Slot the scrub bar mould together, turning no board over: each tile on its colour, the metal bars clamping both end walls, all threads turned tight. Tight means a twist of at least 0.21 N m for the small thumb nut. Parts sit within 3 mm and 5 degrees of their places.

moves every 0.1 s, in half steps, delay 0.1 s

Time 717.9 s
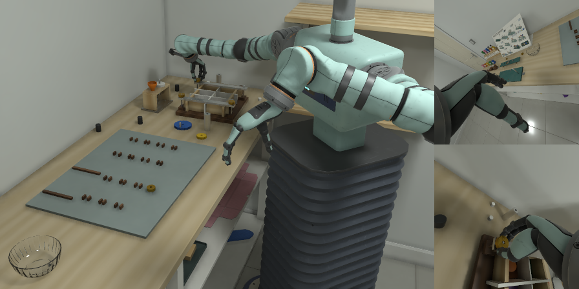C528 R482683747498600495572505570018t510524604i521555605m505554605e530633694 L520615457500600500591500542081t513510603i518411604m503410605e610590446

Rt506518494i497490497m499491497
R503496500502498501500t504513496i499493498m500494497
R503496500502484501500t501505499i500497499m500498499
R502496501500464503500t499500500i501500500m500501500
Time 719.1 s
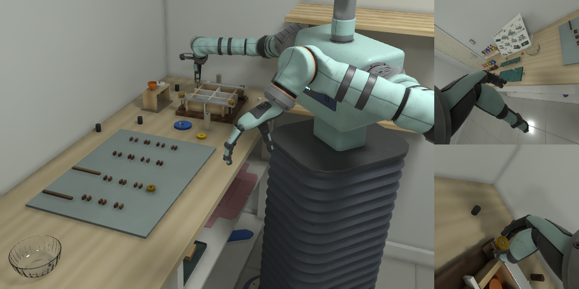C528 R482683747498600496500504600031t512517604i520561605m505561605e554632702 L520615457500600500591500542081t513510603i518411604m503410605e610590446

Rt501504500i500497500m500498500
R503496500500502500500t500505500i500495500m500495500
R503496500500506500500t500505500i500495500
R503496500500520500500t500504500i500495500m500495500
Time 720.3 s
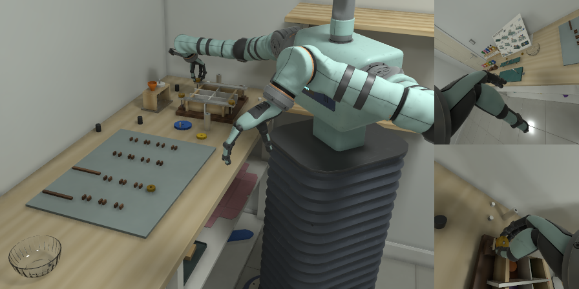C528 R482683747498600495572505569019t513524604i520555605m505556604e530633694 L519615457500600500591500542081t513510603i518411604m503410605e610590446

Rt502521492i498489497m500490496
R504496498500496500500t501515495i499492498m500493497
R504496498502482501500t500505499i499497499m500497499
R504496498500464503500t500499500i500500499m500501500
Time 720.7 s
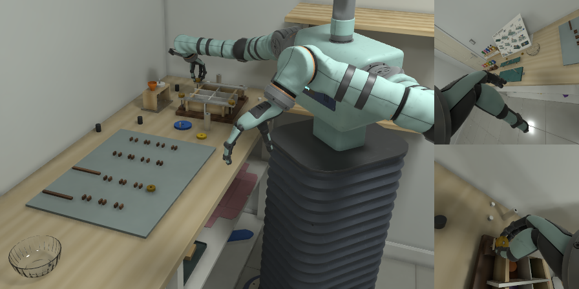C528 R482683747498600496568505573020t513523604i520556605m505556605e532633695 L520615457500600500591500542081t513510603i518411604m503410605e610590446

R506496499502434504500i500501500e579494533
R504496501503410505500t499499500i500502500m500502500
R504496498502412504500t499499500i500502500m500503500
R503496500500430503500t499498500i500503500
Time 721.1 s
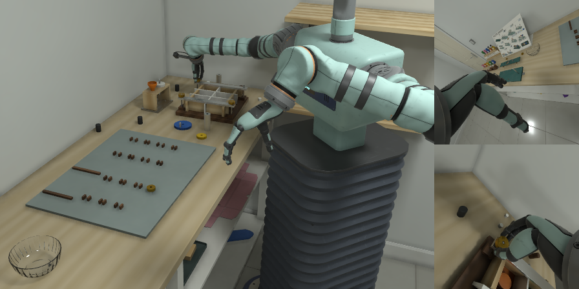C528 R482683747498600496518504598025t513521604i520558605m505558605e550631701 L520615457500600500591500542081t513510603i518411604m503410605e610590446

R500496500500460503500m500501500
Rt500497500i500501500
Rm500501500
R503496500t500499500
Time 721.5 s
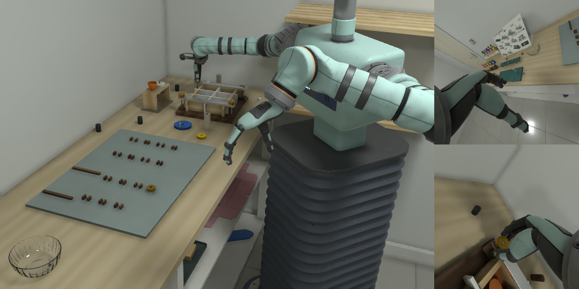C528 R482683747498600496500504600029t513518604i520560605m505560605e554631702 L520615457500600500591500542081t513510603i518411604m503410605e610590446

Rt500503500i500498500m501498500
R503496500500502500500t500505500i500496500m501496500
R501496498500506500500i500496500
R501496498500520500500t499500500i500501500m500501500
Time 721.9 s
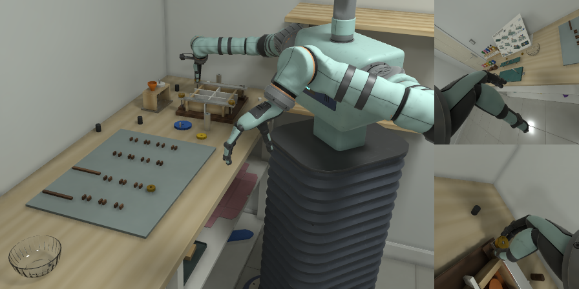C528 R482683747498600496502504600024t513521604i520558605m506558605e554631702 L520615457500600500591500542081t513510603i518411604m503410605e610590446

R501496498498536499500t501514496i499494498m499494498
R501498498498558496500t503527489i498487496m499487495
R501496498498576496500t504530487i498485495m499486494
R500494500500580497500t505530486i498485495m500487494
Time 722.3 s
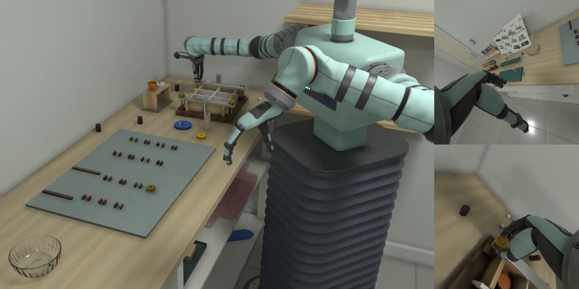C528 R482684746497600495543505590018t512525603i520557605m505555604e542632699 L520615457500600500591500542081t513510603i518411604m503410605e610590446

R502494501498574496500t505529487
R503494500500546497500t505527488m500489495
Rt505524490i498488496m499490496
R503494500500502500500t505517494i498491498m499493498
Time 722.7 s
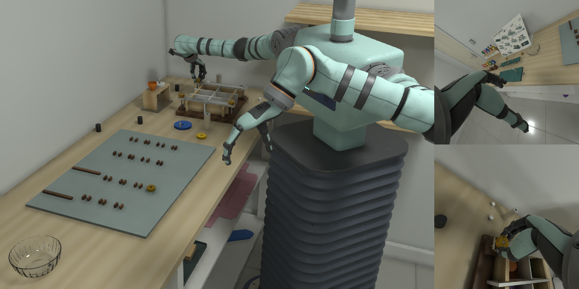C528 R482684747498600496572505569018t511525604i520556605m505555604e531632694 L519615457500600500591500542081t513510603i518411604m503410605e610590446

Rt504511497i499494499m500496499
Rt504510497i499495499
R503496500500498500500t502507498i499496499m500497499
R502496501502484501500t500503499i500498499m500499499
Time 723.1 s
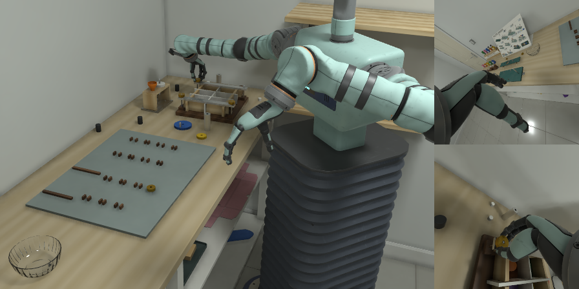C528 R482683746498600495571505570020t512524604i520557605m505556605e530632694 L520615457500600500591500542081t513510603i518411604m503410605e610590446

R503496503502464501500t499500500i500501500m499500500
R503496503502434504500t499500500m500501500
R502496501501410506500t500499500i500502500m500502500
R503496500502414504500i500503500m500503500
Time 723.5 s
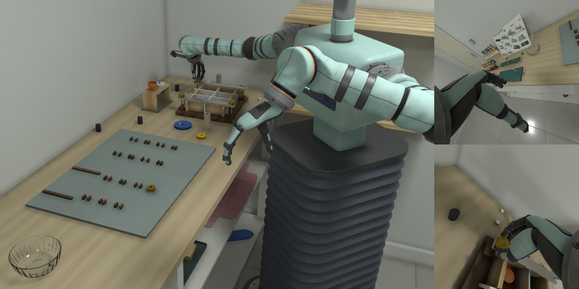C528 R482683747498600496533505594024t512521604i520558605m504558605e545632700 L520615457500600500591500542081t513510603i518411604m503410605e610590446

R504496498502430504500t500499499m500503500
R504496498500460503500t499499499i500501500m500501500
Ri500499500
hold
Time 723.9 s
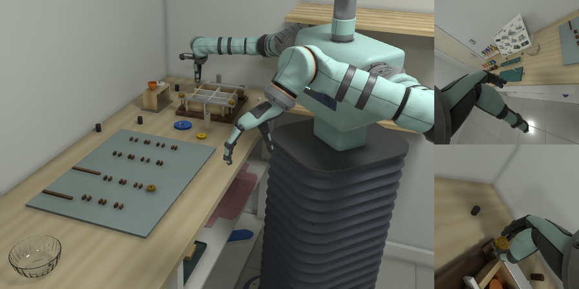C528 R482683747498600496501504600028t511520603i520560605m504560605e554631702 L520615457500600500591500542081t513510603i518411604m503410605e610590446

hold
Rt502500501i500499500m501498500
R503496500500506500500t502502501i500496500m501496500
R503496500498520499500
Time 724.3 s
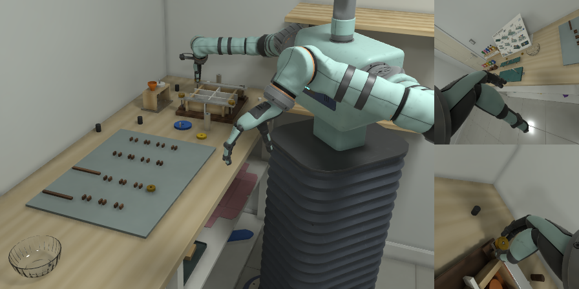C528 R482683747497600496503504600026t512520604i520558605m505558605e554631702 L520615457500600500591500542081t513510603i518411604m503410605e610590446

R503496500498536499500t500504500i500496500m500497500
R501498498498558499500t501507499i500498500
R500498500498576496500t502522493i499491497m500491496
R500496500498580496500t505533485i498485494m499485492
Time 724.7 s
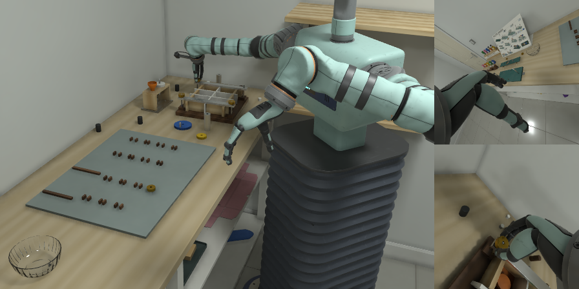C528 R482683747497600495543506590021t512522604i520555605m505556605e542632699 L520615457500600500591500542081t513510603i518411604m503410605e610590446

R503496500498574496500t505531486i498486495m499485493
R504494498500544497500t505530488m499485494
R504494498501514498500t504527489
Rt503524491i497489497m500487495
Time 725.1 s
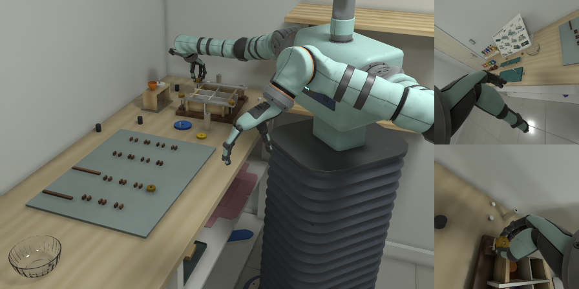C528 R482684747498600495572505570019t513524604i521554604m505555604e531632694 L519615457500600500591500542081t513510603i518411604m503410605e610590446

Rt503521492i498491497m500489496
R503496500500498500500t502515496i499494499m500493498
R503496500500488500500t500505499i500497499m500497499
R504496498500474500500t499500500i501500500m499500500
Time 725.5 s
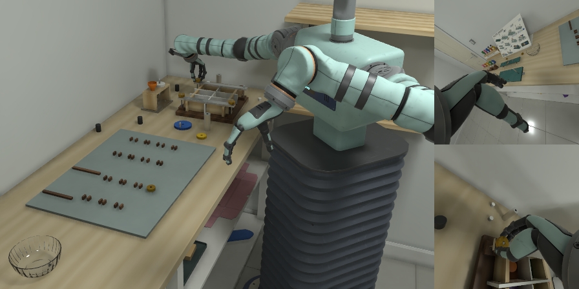C528 R482683747498600496569505572020t513522604i520555605m505556605e532632694 L520615457500600500591500542081t513510603i518411604m503410605e610590446

R503496500500466500500t499499500i500501500m500501500
R503496500499466502500t499499500i500501500m500502500
R504494498499470502500t499499500i500502500m500503500
R503492500500476500500t499494500i500506500m500506500
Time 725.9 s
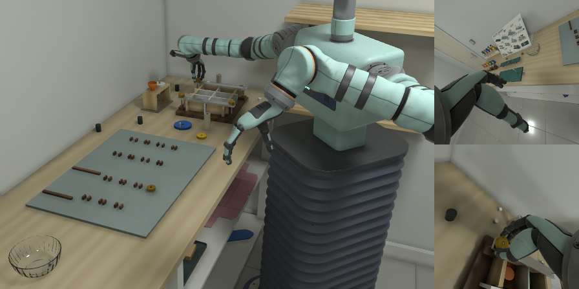C528 R482683747499600495549505587025t513520605i521557605m505558605e540632698 L520615457500600500591500542081t513510603i518411604m503410605e610590446

R503488500500486500500t500492499i500508500m500506500
R501484498i499506500m501505500
Rt500497500
hold
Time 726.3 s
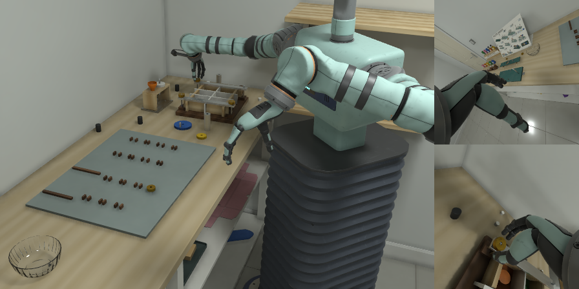C528 R482681747499600495544505590039t513513604i520564605m505564605e541631699 L520615457500600500591500542081t513510603i518411604m503410605e610590446

Rt500501500
Rt500501500
R503494500
R503484500
R503474500
R501470498
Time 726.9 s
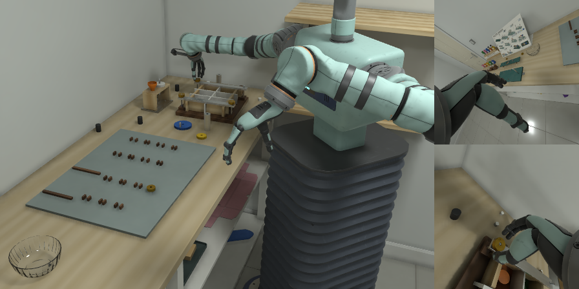C528 R482679747499600495544505590038t513514604i520564605m505564605e542630699 L520615457500600500591500542081t513510603i518411604m503410605e610590446

R503470500
R503480500
hold
hold
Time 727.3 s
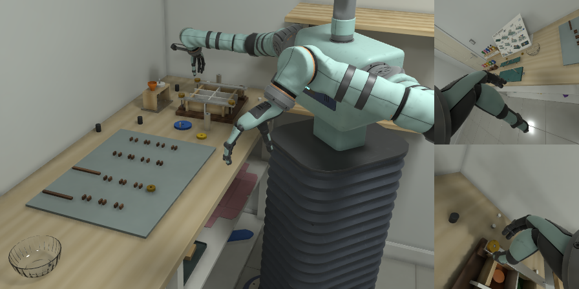C528 R482675747499600495544505590038t513514604i520564605m505564605e542629700 L520615457500600500591500542081t513510603i518411604m503410605e610590446

hold
hold
Re495530488
Re490556474
Re481558469
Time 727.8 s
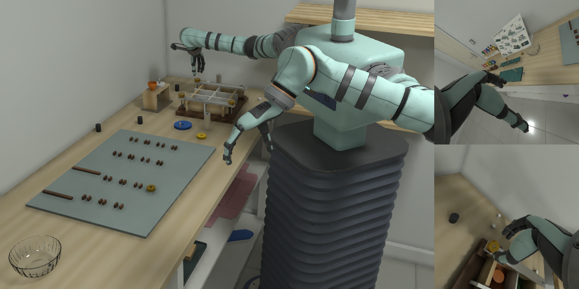C528 R482675747499600495544505590038t513514604i520564605m505564605e540635697 L520615457500600500591500542081t513510603i518411604m503410605e610590446

Re482544472
hold
R504496498
hold
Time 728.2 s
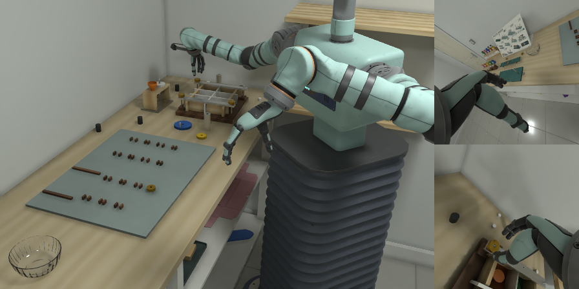C528 R482675747499600495544505590038t513514604i520564605m505564605e538641694 L520615457500600500591500542081t513510603i518411604m503410605e610590446

hold
hold
B501504500
B504516500
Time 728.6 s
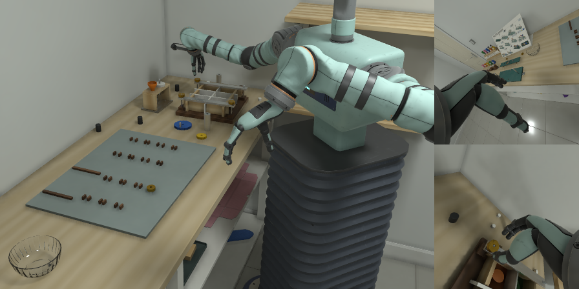C528 R482675747499600495544505590038t513514604i520564605m505564605e538641693 L520614457500600500591500542081t513510603i518411604m503410605e610590446

B507531501
B510542501
B511547501
B511545501
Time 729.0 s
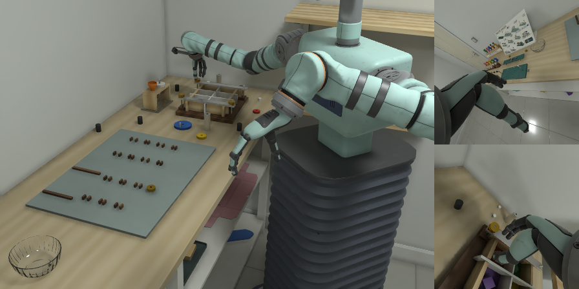C528 R485675732499600495544505590038t513514604i520564605m505564605e541641681 L523614443500600500590500543081t513510603i518411604m503410605e614590434

B508535501
B504519500
hold
hold
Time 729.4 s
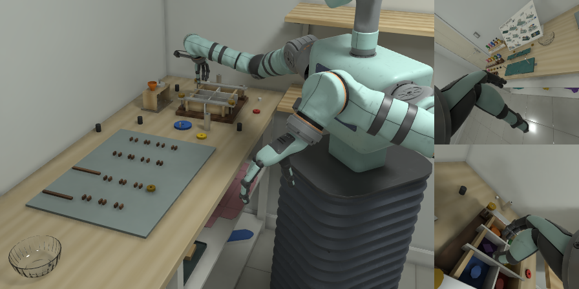C528 R488673717499600496544504590038t513514604i520564605m505564605e544640666 L527616427500600501590500543081t513510603i518411604m503410605e616590419

hold
hold
hold
hold
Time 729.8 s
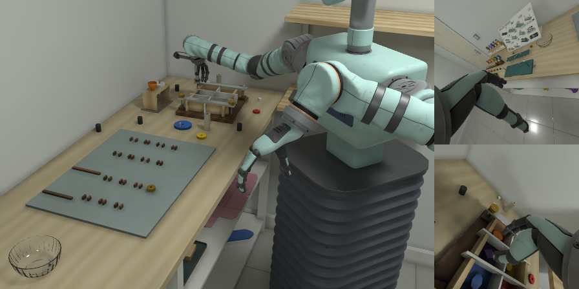C528 R487675720499600495544505590038t513514604i520564605m505564605e544641666 L526615430500600500590500543081t513510603i518411604m503410605e617590419

hold
hold
hold
hold
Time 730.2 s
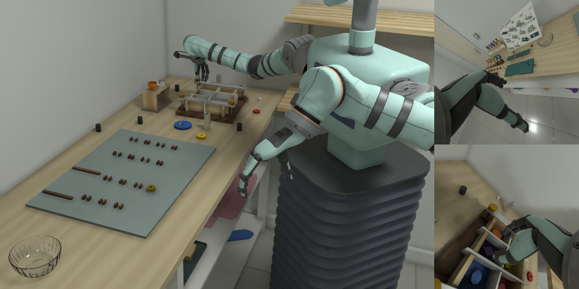C528 R487675719499600495544505590038t513514604i520564605m505564605e544641666 L526615430500600500590500543081t513510603i518411604m503410605e617590419

R501486493500496500500t500499500i500501500m500501500
R500476482500492500500
R498478467500484500500m500501500
R493486455500474500500
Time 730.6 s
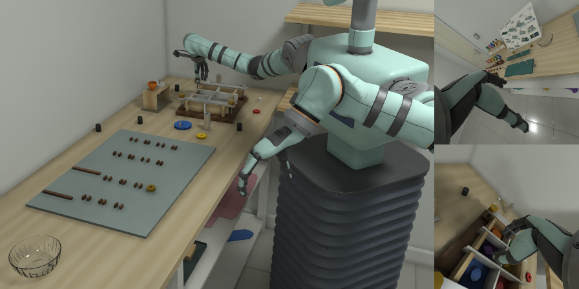C528 R486672716500600495537505593039t513513604i520565605m505565605e545642666 L526615430500600500590500543081t513510603i518411604m503410605e616590419

R490492446500468503500
R490496440499464502500
R490498437499464502500
R489498434499464502500
